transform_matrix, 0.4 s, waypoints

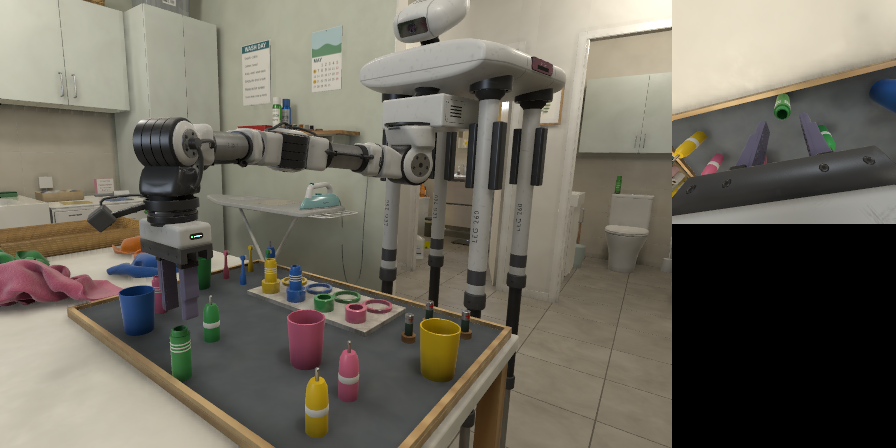R 906 133 120, -1 1 -100, 15 -99 -2, 43. Base. Camera 1090 669 333, -65 -74 -17, -75 66 2
matrix: 0.989 0.148 -0.013 0.906 0.148 -0.989 0.014 0.133 -0.011 -0.015 -1.000 0.120; gripper: 0.043
base: 0.000 0.000 0.000

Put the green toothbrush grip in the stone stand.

matrix: 0.990 0.140 0.000 0.909 0.140 -0.990 0.009 0.136 0.001 -0.009 -1.000 0.068
